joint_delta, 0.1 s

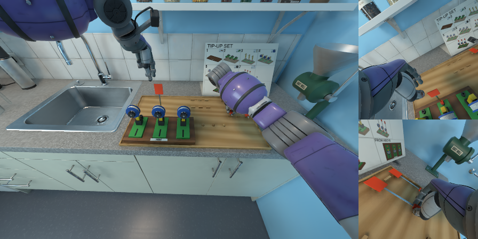R joints 92 17 -55 58 20 -114 108, 632 -239 42, 3 -1 -100, 4 -100 2, 7, tips 15 36 124, 23 57 125, 6 58 126, -10 40 60. L joints 145 38 -109 96 84 -67 66, 585 124 239, -1 -9 -100, -100 -7 2, 16, tips 15 -31 124, 24 -62 125, 7 -62 125, -10 -40 66. Torso joints 448. Base. Head 2 44. Camera 162 3 426, 72 3 -69, 4 -100 0

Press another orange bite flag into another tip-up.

R489572477686515489509493t502518493i498490496m499490495r500500498 L483470537399610468502500t500500500i500500500m500501500r500500500 B500500500
